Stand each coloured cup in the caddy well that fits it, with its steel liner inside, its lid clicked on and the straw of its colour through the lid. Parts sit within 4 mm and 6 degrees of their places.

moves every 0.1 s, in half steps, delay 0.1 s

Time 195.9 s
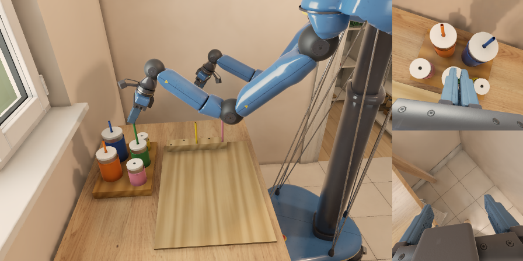C533 R487675623455587518546506588094e585648585 L424645492450586492484500599007e522631483

L502564500498498502500
L502552500
L502538500500500500500
L500524500500500500527
L500514500
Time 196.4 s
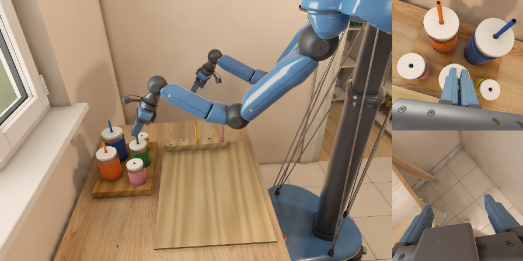C533 R487675623455587518546506588094e585648585 L425660492449586491483500599007e528636482

L502508500
hold
L500500500
hold
hold
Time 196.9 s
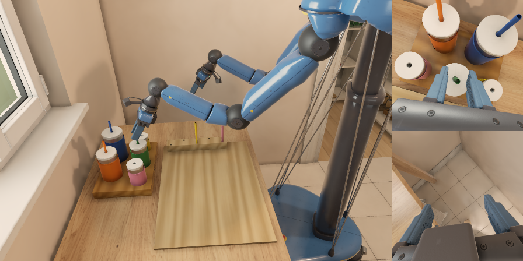C533 R487675623454587518546506588094e585648585 L425662493449586491483500599034e528637482

hold
hold
L500472498
L504448499
L520448506
